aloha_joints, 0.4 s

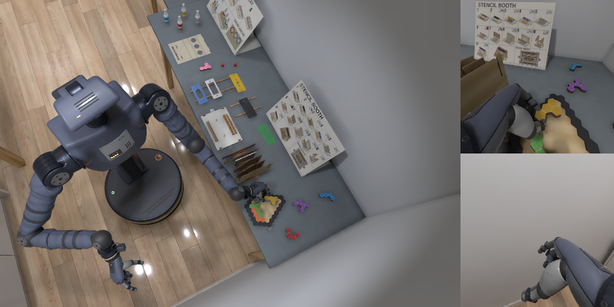R joints 12 50 -25 129 6 -75 110, 531 -267 1001, 55 38 -75, 62 -78 6, 58, tips 15 -4 124, 15 96 126, 6 43 74, -10 40 66, -21 39 59. L joints 28 12 -9 66 -34 -75 126, 653 410 838, 60 15 -79, 24 -97 -1, 10, tips 16 -29 124, 15 -62 125, 7 -45 63, -10 -43 56, -22 -42 51. Torso joints 762. Base. Camera 665 -38 2351, -19 29 -94, 67 73 9
[0.492, 0.204, -0.156, 1.150, -0.596, -1.307, 2.195, 0.10, 0.016, -0.029, 0.124, 0.015, -0.062, 0.125, 0.007, -0.045, 0.063, -0.010, -0.043, 0.056, -0.022, -0.042, 0.051, 0.202, 0.869, -0.437, 2.248, 0.107, -1.313, 1.924, 0.61, 0.015, -0.004, 0.124, 0.015, 0.096, 0.126, 0.006, 0.043, 0.074, -0.010, 0.040, 0.066, -0.021, 0.039, 0.059, 0.762, 0.000, 0.000, 0.000]

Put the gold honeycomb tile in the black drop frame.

[0.500, 0.231, -0.249, 1.103, -0.581, -1.293, 2.294, 0.00, 0.016, -0.040, 0.121, 0.017, -0.051, 0.122, 0.007, -0.045, 0.063, -0.011, -0.042, 0.056, -0.021, -0.041, 0.051, 0.201, 0.869, -0.436, 2.248, 0.107, -1.311, 1.925, 0.61, 0.015, -0.004, 0.124, 0.015, 0.097, 0.125, 0.006, 0.044, 0.074, -0.010, 0.040, 0.066, -0.021, 0.039, 0.059, 0.763, 0.000, 0.000, 0.000]
